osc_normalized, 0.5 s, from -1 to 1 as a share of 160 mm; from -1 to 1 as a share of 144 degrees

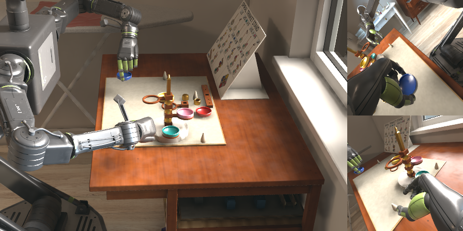R 394 -109 82, -46 66 -59, 82 57 0, 19, tips 15 23 124, 15 71 125, 7 43 74, -10 40 66, -21 39 60. L 307 263 95, 0 0 -100, 0 100 0, 34, tips 15 -14 125, 15 -81 126, 6 -44 69, -10 -41 61, -21 -40 55. Base. Camera 609 -1557 982, -5 86 -50, 100 7 2

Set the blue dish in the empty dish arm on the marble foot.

[0.004, -0.002, -0.002, 0.000, 0.000, 0.000, 0.61, 0.000, 0.000, 0.000, 0.000, 0.000, 0.000, 0.000, 0.000, 0.000, 0.000, 0.000, 0.000, 0.000, 0.000, 0.000, 0.364, -0.744, 0.325, 0.000, 0.000, 0.000, 0.61, 0.000, 0.000, 0.000, 0.000, 0.000, 0.000, -0.001, 0.000, -0.020, 0.001, -0.007, -0.015, -0.004, 0.000, -0.014, 0.000, 0.000, 0.000]
